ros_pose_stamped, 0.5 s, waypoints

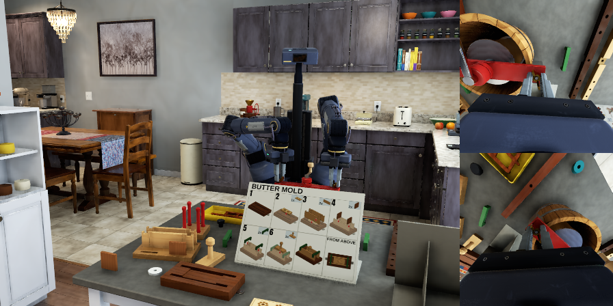R 532 -5 237, 0 0 -100, -64 77 1, 16. L 569 221 237, 0 0 -100, 15 99 0, 16. Base. Camera 2261 248 669, -95 -26 -18, -26 97 0
right_pose: {position: {x: 0.5323, y: -0.0055, z: 0.2369}, orientation: {x: 0.341, y: -0.940, z: -0.003, w: 0.000}}
right_gripper: {position: 0.0157}
left_pose: {position: {x: 0.5686, y: 0.2205, z: 0.2373}, orientation: {x: 0.076, y: 0.997, z: -0.002, w: 0.000}}
left_gripper: {position: 0.0157}
base: {forward: 0.0000, left: 0.0000, turn_left: 0.000}

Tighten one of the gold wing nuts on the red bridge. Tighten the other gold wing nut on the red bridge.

right_pose: {position: {x: 0.5326, y: -0.0056, z: 0.2361}, orientation: {x: -0.096, y: -0.995, z: -0.002, w: 0.001}}
right_gripper: {position: 0.0000}
left_pose: {position: {x: 0.5683, y: 0.2205, z: 0.2365}, orientation: {x: 0.499, y: 0.867, z: -0.003, w: 0.001}}
left_gripper: {position: 0.0000}
base: {forward: 0.0001, left: 0.0000, turn_left: 0.000}
